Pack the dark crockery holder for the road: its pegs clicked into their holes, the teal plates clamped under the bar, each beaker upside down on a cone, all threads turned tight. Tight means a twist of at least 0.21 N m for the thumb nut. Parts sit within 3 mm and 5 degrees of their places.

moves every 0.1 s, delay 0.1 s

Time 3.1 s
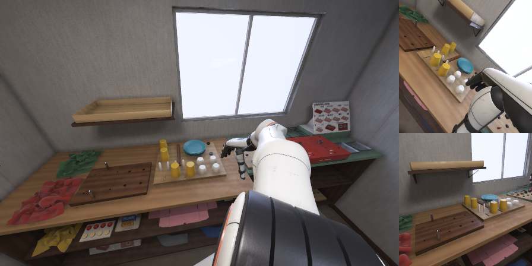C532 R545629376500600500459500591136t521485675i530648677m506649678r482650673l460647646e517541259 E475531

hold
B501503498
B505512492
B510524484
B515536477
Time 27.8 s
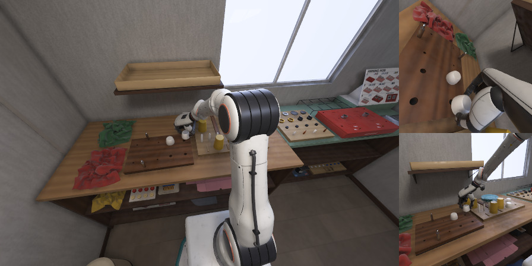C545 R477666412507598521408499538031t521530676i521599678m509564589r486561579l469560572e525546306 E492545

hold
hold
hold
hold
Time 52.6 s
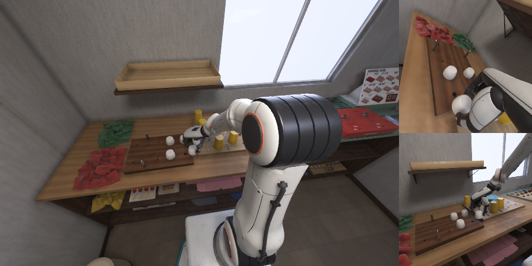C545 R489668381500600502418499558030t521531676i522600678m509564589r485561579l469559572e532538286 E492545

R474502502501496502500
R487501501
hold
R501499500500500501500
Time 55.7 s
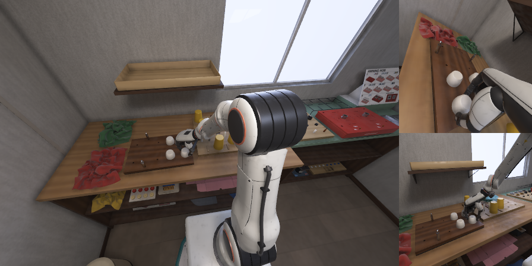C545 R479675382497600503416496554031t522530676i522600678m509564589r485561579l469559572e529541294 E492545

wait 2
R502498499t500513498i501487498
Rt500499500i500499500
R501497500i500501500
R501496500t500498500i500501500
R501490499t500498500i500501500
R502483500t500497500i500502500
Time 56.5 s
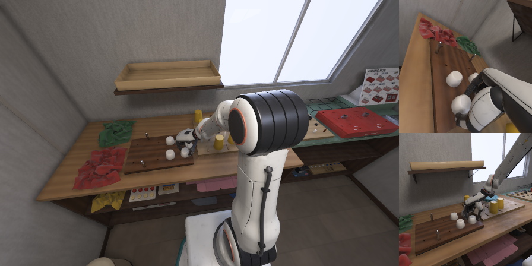C545 R479674382497600503416496554033t522529676i521603678m509564589r485561579l469559572e529541293 E492545

R508476505503498499500t500494500i500508500m500498506r500498505l501498505
R515474512506497497500m500499508l500498504
R522476519509496495500t499496500m500500508r501496506l501497508
R527480525511495494500m500500508r500498507l501499504
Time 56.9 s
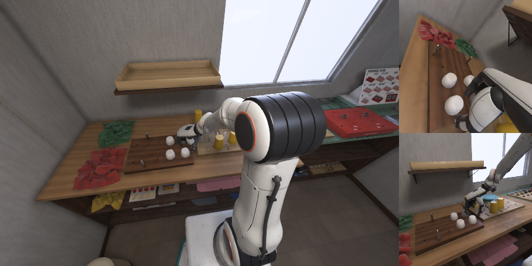C545 R483665385499600508414495551041t522524676i521609678m509563595r485559584l469557575e531539288 E492545

R531484530513494493500m500499507r500499506
R532490530513494493500m500499506r500501505l500500502
R531494529512494493500r500500503l500500502
R530494528511495493500r500500503l500500502
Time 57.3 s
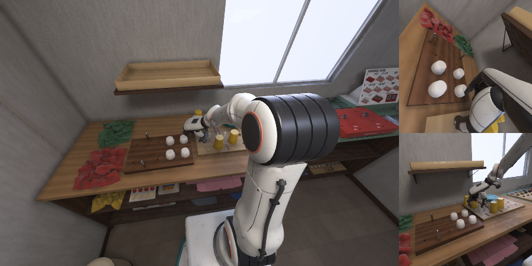C545 R496658398507596526410495543043t521522676i521611678m509562604r486557591l469556580e533538287 E492545

R523497520509497495500l501500502
R515500512506498497500l501500502
R507501505503499498500l501500502
hold
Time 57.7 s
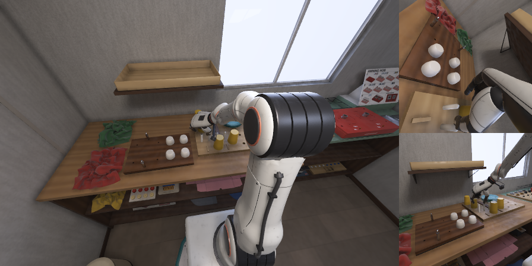C545 R506657408512592538407497537043t521522676i521611678m509562605r486557593l470556583e534539290 E492545

hold
hold
R499511499t500503501i500497500
R499523499500501500500t500506501i500495500
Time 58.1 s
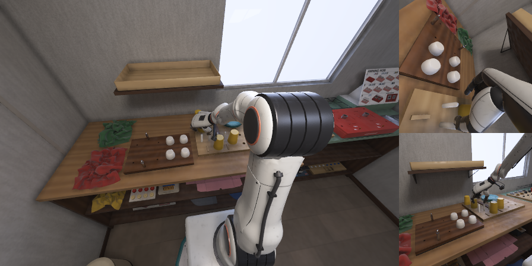C545 R506657408513591539407497537043t521522676i521611678m509562605r486557594l470556584e534539290 E492545

R499528499i500495500
R500522499t500506500i500495500
R501513498t500506500i500495500
Rt500506500i500495500
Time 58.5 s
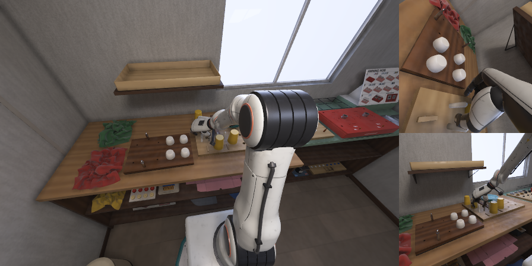C545 R506667408513591538407497538035t521528677i522605678m509562605r486557594l470556584e534541296 E492545

Rt500505500i500495500
R500499499t500505500i500495500
Rt500505500i499495500
Rt500505500i499495500
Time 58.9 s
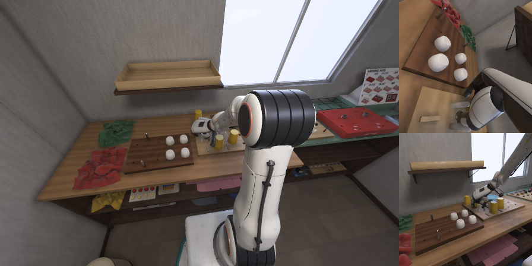C545 R506668408513591539407497538025t521535677i522600678m509562605r486557594l470556584e534542297 E492545

Rt500505500i500494500
Rt500506500i500494500
Rt500506500i500494500
Rt500505500i500494500
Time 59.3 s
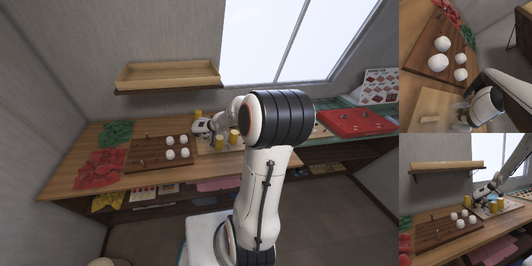C545 R506669408513591539407497538015t521541677i522593678m509562605r486557594l470556584e534542297 E492545

Rt500506500i501493500
Rt500506500i501493500
Rt500506500i501493500
Rt500506500i501494500
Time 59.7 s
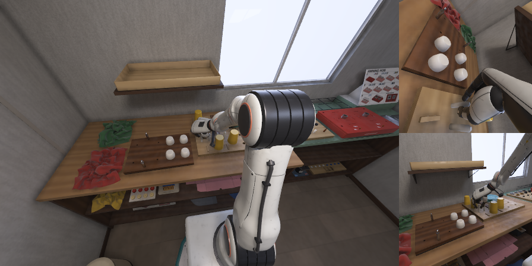C545 R506669408513591539407497538004t522548677i522585679m509562605r486557594l470556584e534542297 E492545

Rt500502499i500497499
Rt501511496i502489496m500500498r500500498l500500499
Rt502520492i503481492m500500495r500500496l500500496
Rt502526490i504476490r500500496l501501496
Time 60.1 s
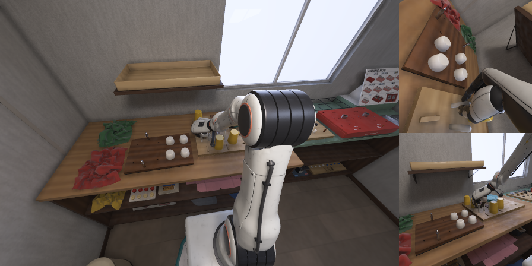C545 R506669408513591539407497538001t522550677i523582678m509562605r486557593l470556584e534542297 E492545

Rm500500495r500500496l501501496
Rm500500496r500500496l501501497
Rt503524491m500500496r500501496l501501497
Rm500500496r500501496l500501497
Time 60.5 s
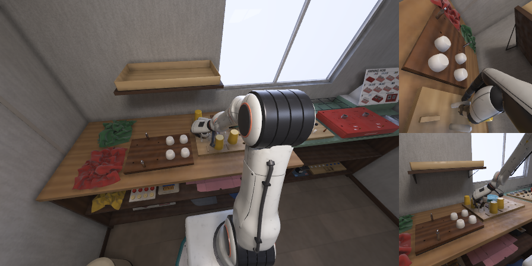C545 R506669408513591539407497538000t521552676i523581678m509563598r486557588l470557579e534542297 E492545

R501498499m500500496r500501496l500501497
R501492500m500500496r500501496l500501497
R500486499m500500496r500501496l500501497
R500483499m500500496r499501497
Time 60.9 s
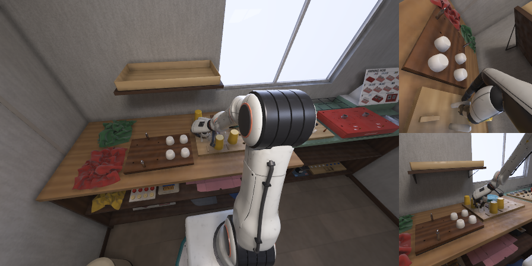C545 R506668408513591539407497538000t521552676i523581678m509563594r486558583l470558575e534541296 E492545

R498484498
R488484496500499500500m500501498r499502499l500500499
R477482492500497500500
R465481489500495500500
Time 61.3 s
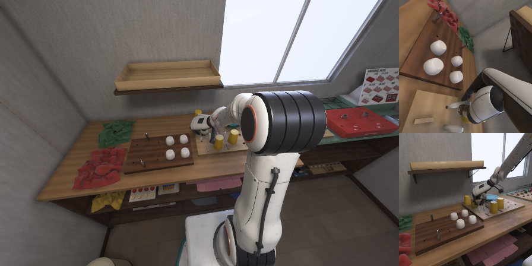C545 R504661407512591539407497537000t521552676i523581678m509563590r486559580l469559573e533540292 E492545

R456482488500495500500
R452484489500494500500
R450486490500493500500
R451489492500493500500
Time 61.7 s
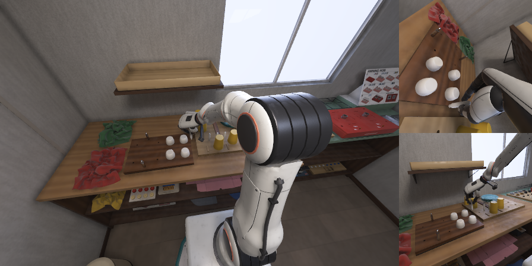C545 R485653403510591540405498530000t521552676i523581678m509564589r485560580l469559572e530538287 E492545

R448490494500493501500
R448494495500492501500
R450497495500492501500
R449500496500492502500
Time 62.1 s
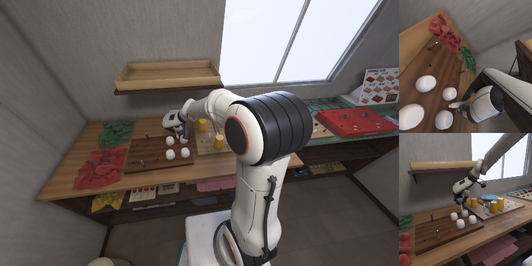C545 R463650401507591541402499520000t521552676i523581678m509564589r485560580l469559572e525539289 E492545

R449502497500492502500
R450506497500492501500
R449508497500492501500
R449509498500491502500
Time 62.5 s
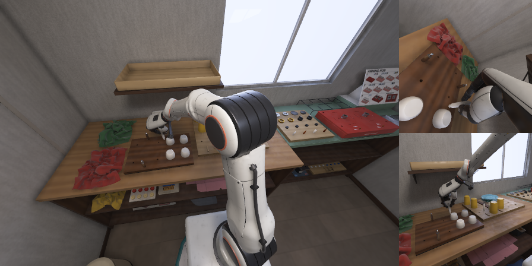C545 R440651400502591541400499508000t521552676i523581678m509564589r485560580l469559572e517543296 E492545

R451509499501492502500
R450509499501492502500
R450509500501492502500
R451507501500493502500
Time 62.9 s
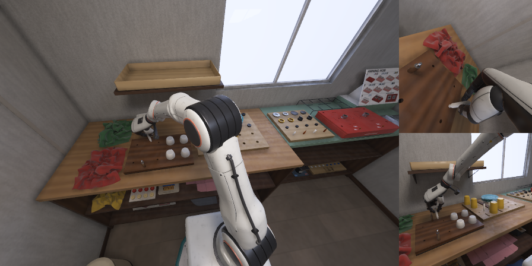C545 R417656400498591541400499496000t521552676i523581678m509564589r485560580l469559572e506550304 E492545

R453506502500494501500
R462505502501495502500
R475505501501497502500
R490502501
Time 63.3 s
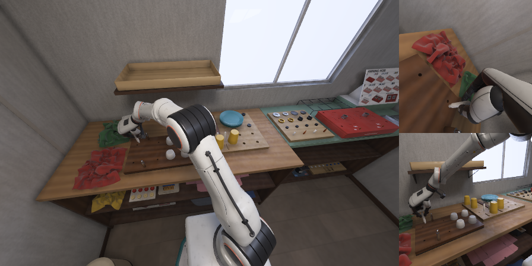C545 R397659401494591540401499487000t521552676i523581678m509564589r485560580l469559572e496560311 E492545

hold
hold
hold
R501499499
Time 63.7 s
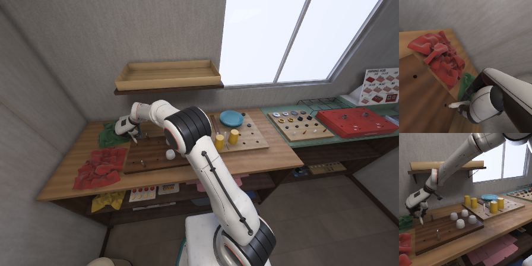C545 R394660401493591540401498487000t521552676i523581678m509564589r485560580l469559572e494562312 E492545

hold
R501502499500499502500
R503507498499499504500
R504511499499499504500
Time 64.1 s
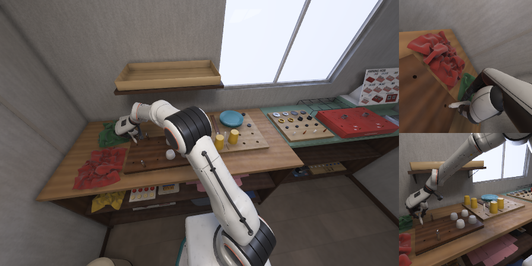C545 R394661401491591540401497486000t521552676i523581678m509564589r485560580l469559572e494562312 E492545

R503509500
R501507499500500501500
R500505499
R501504499
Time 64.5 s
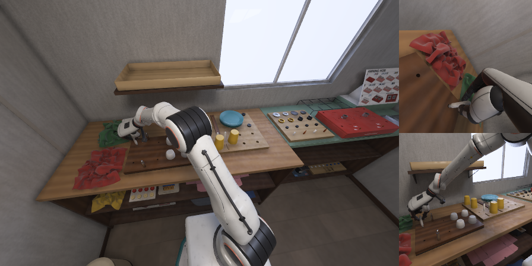C545 R394665401488591539401493485000t521552676i523581678m509564589r485560580l469559572e495563313 E492545

hold
hold
R501500499
hold
R501503499
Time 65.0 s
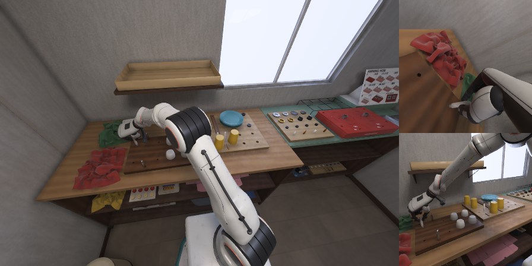C545 R394666401487591539401493485000t521552676i523581678m509564589r485560580l469559572e494563314 E492545

R501508499
R501512499
R501512499
R502512499t505523492r500501499
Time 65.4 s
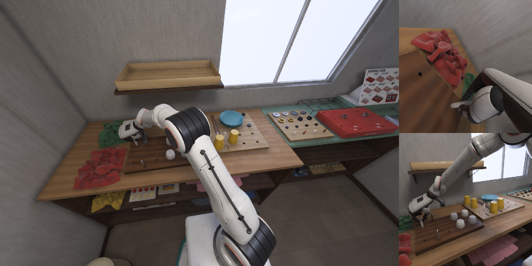C545 R394668401487591540401492485000t520553676i523582678m509564589r485560580l469559572e494564314 E492545

R502512499
R502506499
R502501499
R502498499
